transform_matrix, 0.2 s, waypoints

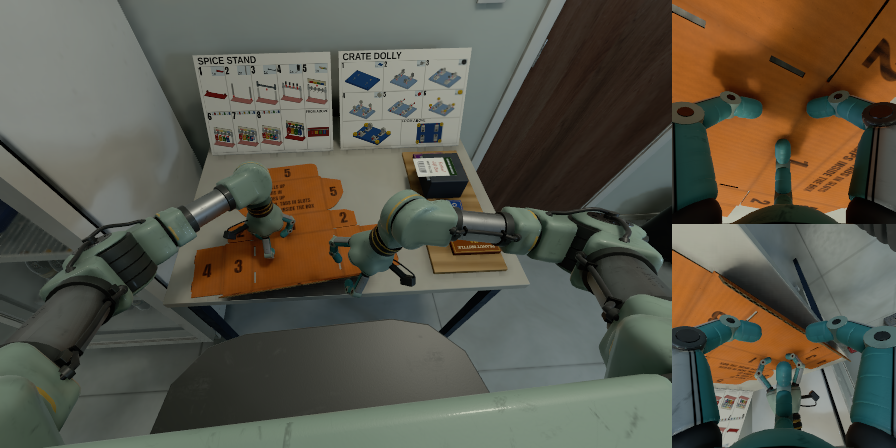R 390 -67 94, 13 38 -92, -36 88 31, 49, tips 0 -33 134, 28 16 134, -28 16 134. L 542 121 3, 1 0 -100, 50 87 0, 50, tips 0 33 133, 28 -16 133, -29 -18 133. Base. Head -6 54. Camera 94 -10 683, 58 -6 -81, -10 -99 0
right matrix: -0.925 -0.357 0.128 0.390 -0.288 0.881 0.375 -0.067 -0.247 0.310 -0.918 0.094; gripper: 0.049; thumb: 0.000 -0.033 0.134; index: 0.028 0.016 0.134; middle: -0.028 0.016 0.134
left matrix: -0.868 0.496 0.010 0.542 0.496 0.868 -0.002 0.121 -0.010 0.003 -1.000 0.003; gripper: 0.050; thumb: 0.000 0.033 0.133; index: 0.028 -0.016 0.133; middle: -0.029 -0.018 0.133
base: 0.000 0.000 0.000
head: -0.103 0.942

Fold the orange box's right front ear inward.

right matrix: -0.972 -0.225 0.072 0.372 -0.145 0.809 0.569 -0.080 -0.186 0.542 -0.819 0.083
left matrix: -0.865 0.502 -0.001 0.537 0.502 0.865 0.002 0.122 0.002 0.001 -1.000 -0.014; gripper: 0.061; thumb: 0.000 0.036 0.137; index: 0.036 -0.017 0.138; middle: -0.033 -0.021 0.137
